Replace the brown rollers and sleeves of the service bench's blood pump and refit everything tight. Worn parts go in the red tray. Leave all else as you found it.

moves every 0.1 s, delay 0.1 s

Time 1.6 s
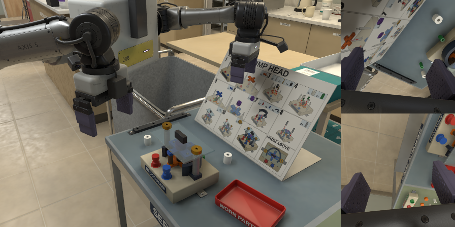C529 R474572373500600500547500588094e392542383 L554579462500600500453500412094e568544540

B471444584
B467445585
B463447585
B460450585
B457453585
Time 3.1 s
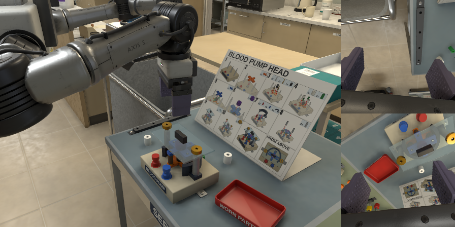C529 R502572398500600500470500595094e442542345 L494579518500600500530500405094e445544582

B480495534
B484497526
B489497519
B494498511
hold
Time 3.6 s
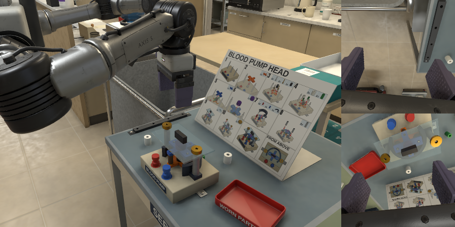C529 R502572406500600500461500592094e447542348 L484579524500600500539500408094e429544583

hold
hold
hold
R488498501
R474497504
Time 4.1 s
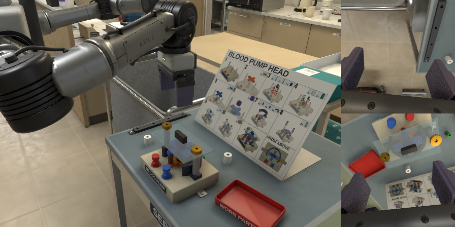C529 R501571406500600500461500592094e446542348 L485579524500600500539500408094e429544583

R462496506
R458495507
R461496506
R468496505
R481498503
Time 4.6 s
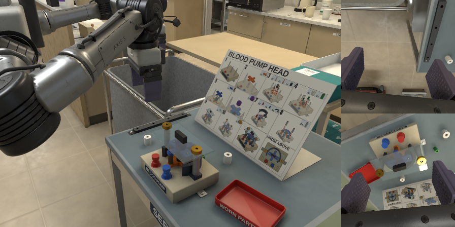C529 R480569409501600500461500592094e441550343 L484579524500600500539500408094e429544583

hold
hold
hold
hold
R506499498500503500460
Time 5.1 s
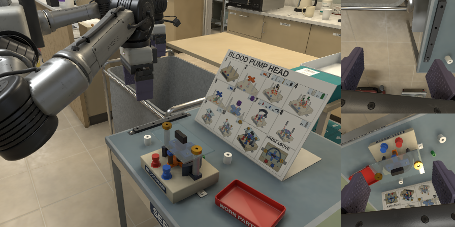C529 R480569409500600500461500592094e440550343 L484579524500600500539500408094e429544583

R512500496500507500460
R517507495500512500460
R519515495500515500500
R520519494500517500460
R521519494500518500462
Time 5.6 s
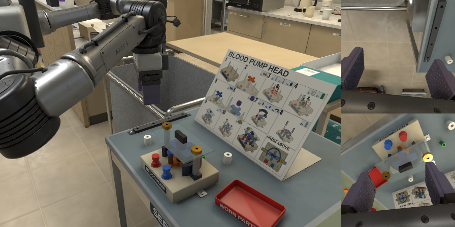C529 R488574407500600500482500598066e441550344 L484579524500600500539500408094e429544583

R521519494500518500500
R521519494500518499500
R521519494500517499500
R521519494500517500500
R521519494500518500500
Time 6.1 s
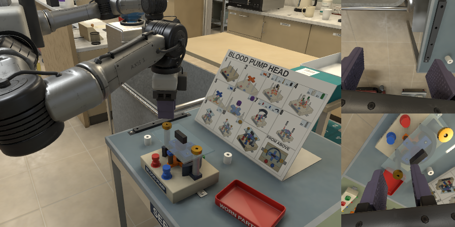C529 R500584403500600500515500599037e444549345 L484579524500600500539500408094e429544583

R520519494500518500500
R520519494500517499500
R521519494500517499500e509501505
R521519494500518500500
R520520494500517500500
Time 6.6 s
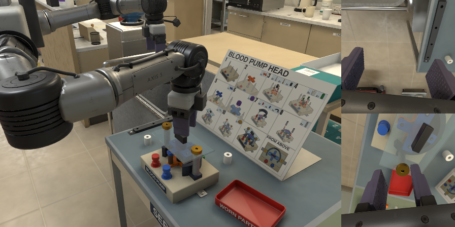C529 R511595400499600500546500589037e448549348 L484579524500600500539500408094e429544583

R517522495500515499500
R512525496500512499500
R506525498500507500500
R502522500
R500514500
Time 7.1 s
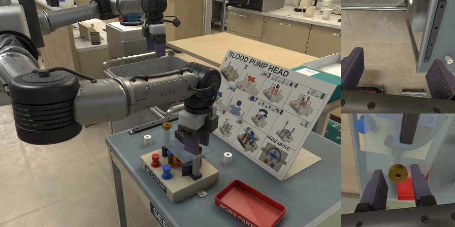C529 R516607399500600500561500579037e452549350 L484579524500600500539500408094e429544583

R500505500
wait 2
R500499500500500500463
hold
R500500500
hold
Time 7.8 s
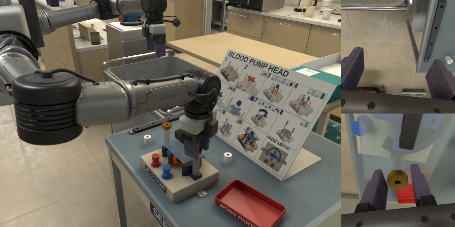C529 R516608399500600500561500579037e452550350 L484579524500600500539500408094e429544584

hold
hold
hold
hold
R500500500500488500500
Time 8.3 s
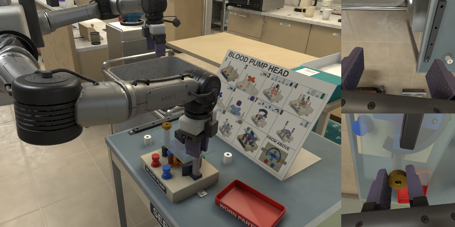C529 R516608399500600500561500579025e452550350 L484579524500600500539500408094e429544584

R500499500500467500500
R500499500500452500500
R500499500500447500500
R500499500500446500500
R500499500500446500500
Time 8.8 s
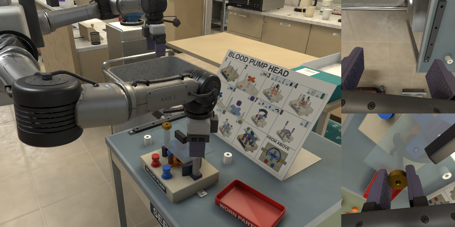C529 R516608399500600500486500599025e452551350 L484579524500600500539500408094e429544584

R500499500500446500500
R500499500500447500500
R500499500500447500500
R500499500500446500500e500497501
R500500500500446500500
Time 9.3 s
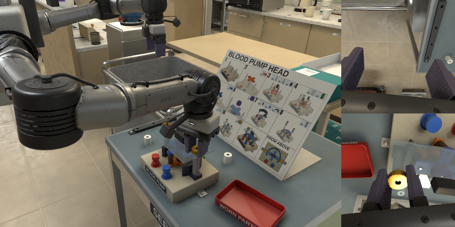C529 R516608399500600500410500544025e452551350 L484579524500600500539500408094e429544584

R500500500500446500500
R500500499500446500500
R500500499500446500500
R500500500500447500500
R500500500500447500500e501499501
